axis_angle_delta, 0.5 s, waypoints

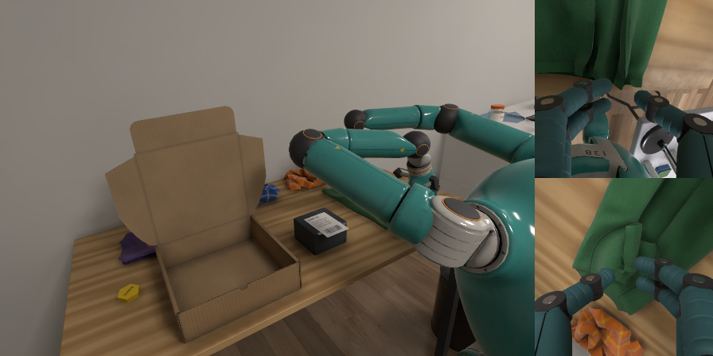R 591 -48 900, 16 -27 -95, -53 79 -31, 21, tips 0 -18 144, 12 19 145, -12 20 145. L 319 -55 881, 0 -38 -93, 7 -92 38, 23, tips 0 19 143, 12 -20 145, -12 -21 145. Base. Camera -165 726 1362, 82 -42 -39, -49 -87 -9

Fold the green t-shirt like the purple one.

right position: -12.3 -5.9 0.9; rotation: 0.29 0.35 0.89 27.1; gripper: 2.8; thumb: 0.0 -0.5 0.2; index: 0.0 0.3 0.1; middle: 0.0 0.2 0.1
left position: 0.9 6.1 1.1; rotation: 0.34 0.25 0.91 34.4; gripper: 2.8; thumb: 0.0 0.4 0.2; index: 0.0 -0.2 0.1; middle: 0.0 -0.1 0.1
base: 0.0 0.0 0.0
